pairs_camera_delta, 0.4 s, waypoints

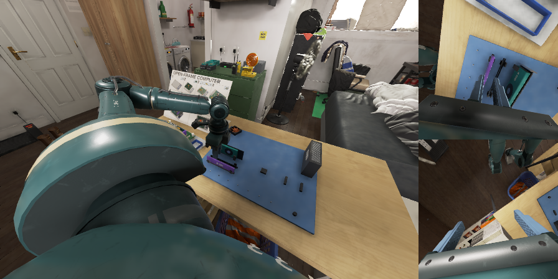R 397 249 16, 0 76 65, -54 -55 64, 110. L 31 58 579, 0 76 65, 44 -58 69, 19. Base. Head 57 40. Camera 496, 0 -77 -64

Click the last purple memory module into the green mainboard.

R: rotation rx=-0.6 ry=-0.2 rz=+0.2 | L: position x=+16 y=+9 z=-9 rotation rx=+0.0 ry=+4.8 rz=+4.1 | base forward=+0 left=+0 turn_left=+0.0
